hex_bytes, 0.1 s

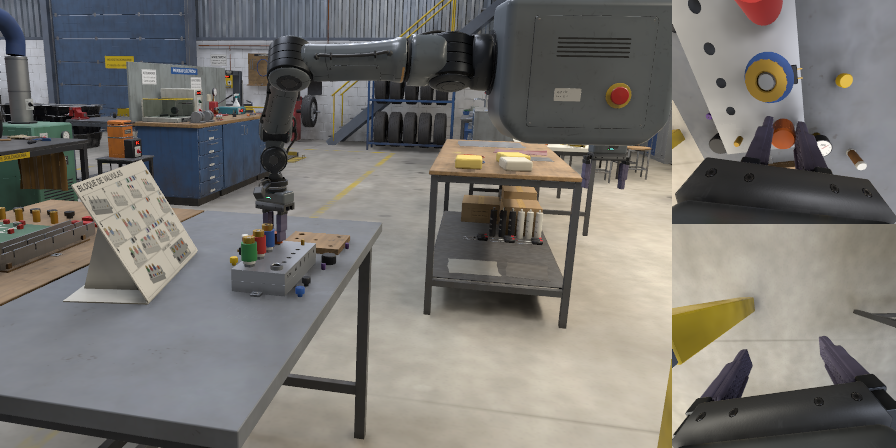R 800 280 1749, 0 100 0, -100 0 5, 94. L -157 404 1556, 0 100 0, -85 0 52, 31. Base. Camera 485, 0 23 97, 100 -2 0

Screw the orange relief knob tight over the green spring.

8008008008008008000007FB816801804805AC0C77800800800
